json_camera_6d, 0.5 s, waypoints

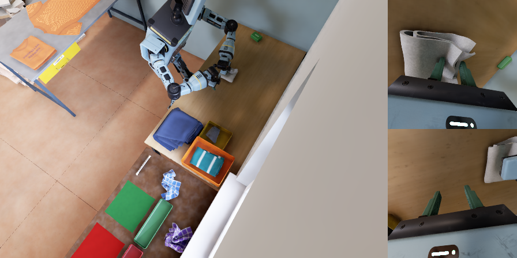R 177 -346 1885, 21 26 94, 47 -87 14, 56. L 295 -513 2040, 34 -6 94, 37 -91 -20, 35. Base. Camera 1725, -3 -39 -92
{"right": {"position": [0.177, -0.346, 1.885], "rotation": [-0.857, -0.412, 0.310, 0.469, -0.872, 0.137], "gripper": 0.056}, "left": {"position": [0.295, -0.513, 2.040], "rotation": [-0.866, -0.409, 0.288, 0.365, -0.910, -0.195], "gripper": 0.035}, "base": [0.000, 0.000, 0.000]}

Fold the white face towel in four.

{"right": {"position": [0.185, -0.356, 1.892], "rotation": [-0.857, -0.412, 0.310, 0.469, -0.872, 0.137], "gripper": 0.056}, "left": {"position": [0.300, -0.523, 2.044], "rotation": [-0.865, -0.410, 0.290, 0.403, -0.911, -0.086], "gripper": 0.054}, "base": [0.000, 0.000, 0.000]}
